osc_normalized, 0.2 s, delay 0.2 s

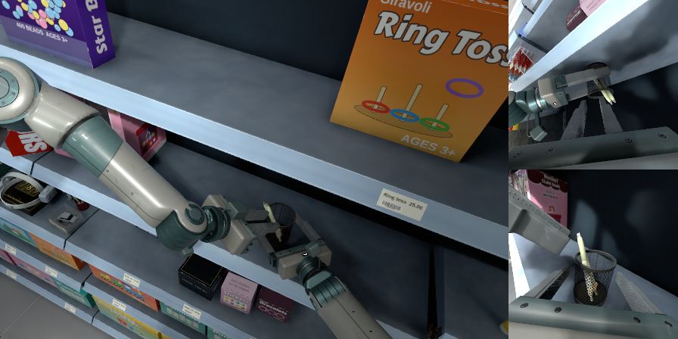R 710 -293 51, 68 68 -26, 71 -71 0, 112. L 637 -283 140, 73 -42 -54, 50 87 0, 31. Camera 171 -382 752, 69 23 -69, 40 -91 11

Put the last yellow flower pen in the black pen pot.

[-0.101, -0.101, 0.035, 0.000, 0.000, 0.000, -0.75, -0.124, 0.074, 0.025, -0.002, 0.000, 0.006, 0.13]
